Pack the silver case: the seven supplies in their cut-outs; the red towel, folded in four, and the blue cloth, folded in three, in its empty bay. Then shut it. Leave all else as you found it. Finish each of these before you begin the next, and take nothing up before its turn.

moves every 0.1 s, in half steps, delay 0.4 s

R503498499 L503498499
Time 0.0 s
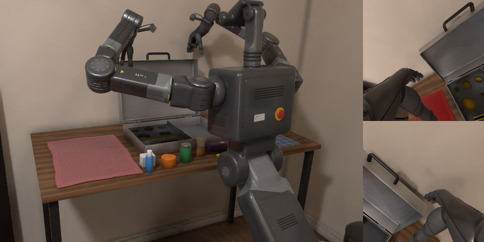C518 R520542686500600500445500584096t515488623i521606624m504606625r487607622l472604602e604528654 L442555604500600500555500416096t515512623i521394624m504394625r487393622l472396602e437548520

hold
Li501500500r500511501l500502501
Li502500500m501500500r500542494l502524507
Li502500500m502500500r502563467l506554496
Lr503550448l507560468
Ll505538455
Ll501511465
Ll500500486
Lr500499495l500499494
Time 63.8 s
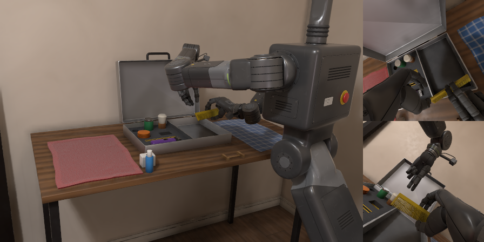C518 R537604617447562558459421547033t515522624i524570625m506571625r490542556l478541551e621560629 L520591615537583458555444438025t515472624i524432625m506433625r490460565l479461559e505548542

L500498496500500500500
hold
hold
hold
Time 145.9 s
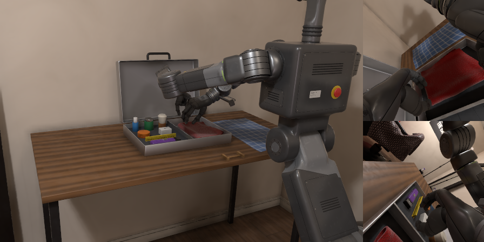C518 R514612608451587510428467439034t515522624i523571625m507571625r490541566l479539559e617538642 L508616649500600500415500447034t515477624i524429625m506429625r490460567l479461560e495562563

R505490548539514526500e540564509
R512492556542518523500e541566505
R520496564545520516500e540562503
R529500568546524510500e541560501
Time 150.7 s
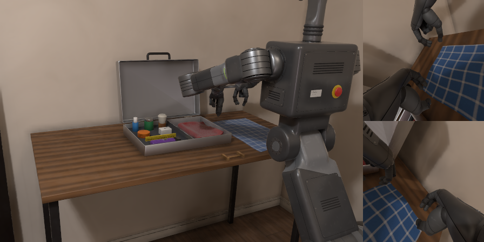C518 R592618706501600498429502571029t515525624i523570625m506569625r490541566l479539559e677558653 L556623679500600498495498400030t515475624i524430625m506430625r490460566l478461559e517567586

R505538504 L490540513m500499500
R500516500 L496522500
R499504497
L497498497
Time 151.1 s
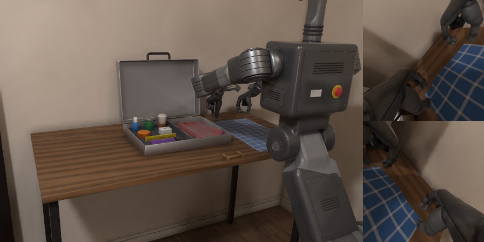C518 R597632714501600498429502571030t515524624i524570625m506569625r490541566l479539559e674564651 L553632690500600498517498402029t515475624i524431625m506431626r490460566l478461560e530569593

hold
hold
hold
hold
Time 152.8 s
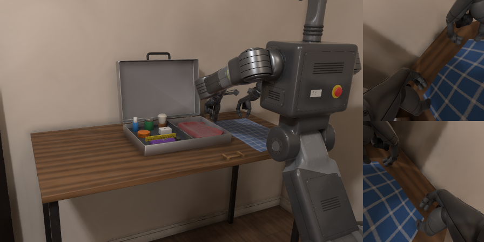C518 R597635714501600499432502573030t515524624i524570625m506569625r490541566l479539559e674566651 L552636690500600498515498401030t515476624i524431625m506430625r490460566l478461560e532571592

R499508497 Lt500500501i500499501
Rt500504500i500496500m500495500 Lt500496500i500503500m500504500
Lt500496500i500504500
Ri500496500m500495500 Lt500495500i500505500m500505500
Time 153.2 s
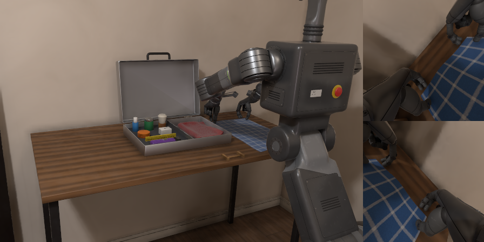C518 R598638714501600499433501574030t515524624i524569625m506569625r490541566l479539559e673567650 L551637690500600499514499401030t515476624i523432625m506431625r490460566l478461560e532572593

Rt500505500i499496500m500495500 Lt500495500m500504500
Ri499496500m500495500 Li500505500m500504500
Rt501505500i500495500m500495500 Lt500495500i500506500m500505500
R501506498t501500500i500495500m500495500 Li500506500m500505500
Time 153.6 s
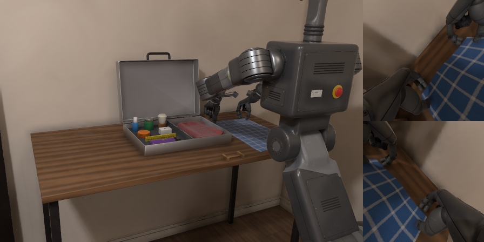C518 R597638714501600499433501574026t514525624i524566625m506565625r490541566l479539559e673567650 L551637690500600499514499401025t515474624i523433625m506434625r490460566l478461560e533572593

Ri500495500m500495500 L501508494t500495500i500507499m500505500
Ri500495500m500495500 Lt500495500i500508499m500505500
Ri500495500m500495500 Lt500495500i500508499m500505500
Ri500494500m500495500 Lt501494500i500506500m500505500
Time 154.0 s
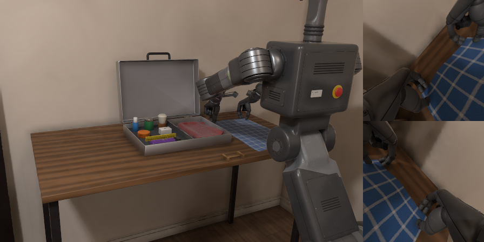C518 R597637714501600498433502574019t514526625i524561625m506559625r490541566l479539559e673567650 L551637691501600500514499401017t515469625i524435626m506440625r490460566l478461560e533572593

Ri500494500m500495500 Lt501494500i500506500m500505500
Ri500494500m500495500 Lt501493500i500506500m500505500
Ri500493499m500496500 Lt501491499i500507499m500505500
Rt500507499i499496499m500498499 L497508497t501494499i499505499m500502499
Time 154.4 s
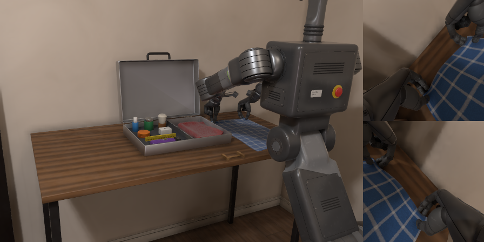C518 R597637714501600499433501574014t515525624i524556626m506553625r490541566l479539559e673567650 L552637690501600499514499401005t514465625i524443626m506446625r490460566l478461560e533572593

Rt501514498i498495498m499496498r500500498l500500498 Lt501488496i498505498m500505497l501500499
Rt502520495i497493497m499494496r500500497 L498506495t502482494i497508497m499508496r500500497l501500497
Rt502517495i498493497m499493496l501500497 L498506495t502479492i497510496m499510495
Ri498493497r500500497 Lr500500497l501500497
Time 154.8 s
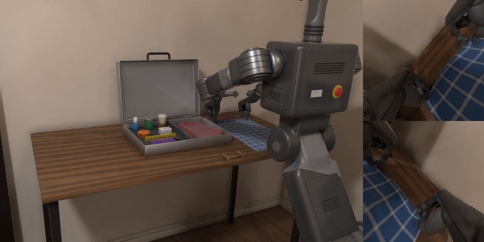C518 R597637714500600499433501574008t515525624i524549625m507547625r490541566l479539559e673567650 L552637690501600499514499401000t515462626i525449626m506449627r490460566l478461560e533571593

Rt502515496r500500497l501501498 Lr500500497l501500498
Rl500500498 Ll500500498
Rt502516496i498492497r500500497l500500498 Lr500500497l500500498
Rl500500498 Ll500500498
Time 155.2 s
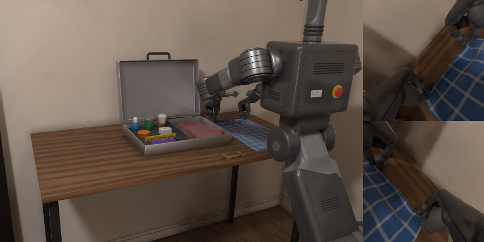C518 R597638714500600499433501574000t515532624i524548625m507546625r490541563l479539557e673567650 L552637691501600499514499401000t515460625i524449626m507449626r490460563l479461557e533572593

Ri497492497r500501497l500501498 Lr500499497l500499498
R502500495501500498500t501517495l500501498 L499502493l500499498
R504494491r500501498 L500496491l500499498
R507482490i497492497r500501498l500501499 L503486488r499499499
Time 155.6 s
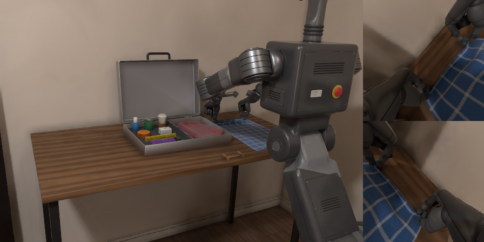C518 R597637714500600499433501574000t515532624i524547625m507547625r490540560l479540554e673567650 L552637690500600499514499401000t515460625i525449626m507449626r490460560l479461555e533572593

R506470487503500499500l500501499 L504472486l500499499
R505462485r499501499 L505462485r500499499l500499499
R506462483 L505462485r500499499
R504470486 L506470487r500499499
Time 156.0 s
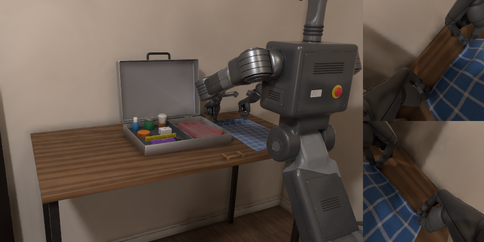C518 R597637713501600499433502574000t515533624i523547625m507547625r490541557l479541552e675567650 L552637690500600498514498401000t515460625i525449626m507449626r490459557l479459552e531572592

R502478490r500501500 L504478491r500498499
R501486494 L501486494
hold
hold
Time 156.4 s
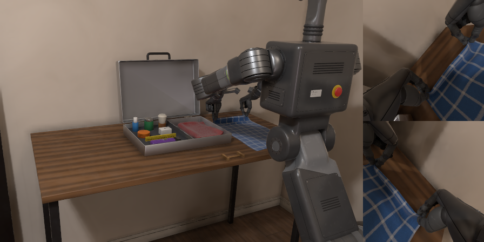C518 R599630710501600500433501575000t515533624i523547625m507547625r490542556l478542551e679564650 L553630687500600499514499401000t515460625i525449626m507449626r490458556l478458551e527570591

hold
R501490492 L503490493
R506480483 L507482484
R511468470 L513468471
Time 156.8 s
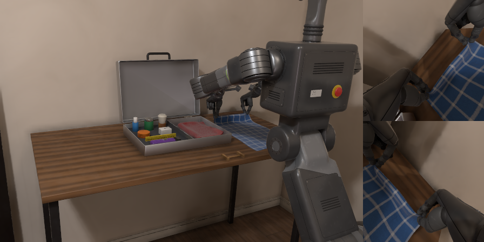C518 R599628710501600500433501574000t515533624i523547625m507548625r490543556l478542551e680563651 L554628687500600498514498401000t515460625i525449626m507449626r490457556l478458551e526570590

R518460455 L518460455
R526452437 L526452437e460490478
R534450423 L532452422e457490474
R538458414 L538458414
R541472409498500499500e563480478 L541472409
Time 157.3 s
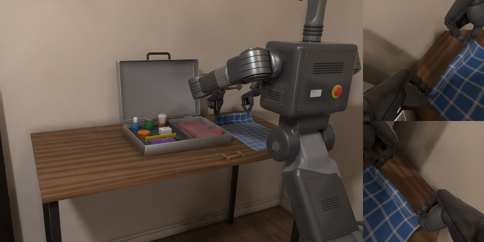C518 R601624706501600500433501574000t515533624i523547625m507548625r490543556l478542551e686561650 L556624683500600499514499401000t515460625i525449626m507449626r490457556l478458551e522569588

R540496406 L542496407
R539518408 L540520406
R537540412 L539540412
R533546421 L535548421e496532474
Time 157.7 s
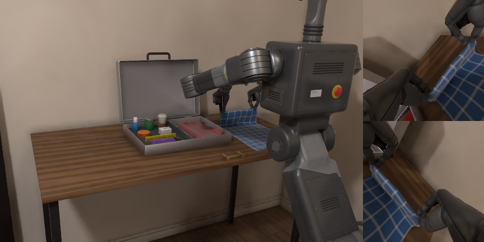C518 R608616691501600500433500575000t515533624i523547625m507548625r490543556l478542551e699557646 L562616668500600499514499401000t515460625i525449626m507449626r490457556l478458551e514568582

R528550432 L530552432
R525552443 L523550443
R520552454 L519550452
R514548464 L515548461
